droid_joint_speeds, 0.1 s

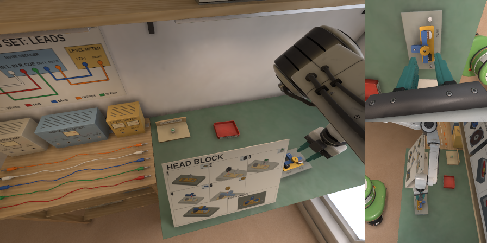R joints 11 88 124 84 -92 -55 164, 638 -369 127, 0 0 -100, -98 -19 0, 34. Torso joints 592. Base. Camera 514 178 684, 58 -14 -80, -24 -97 0

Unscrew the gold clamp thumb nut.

[-0.01, -0.10, -0.04, -0.07, 0.08, -0.03, 0.03, 0.64, 0.027, 0.000, 0.000, 0.00]
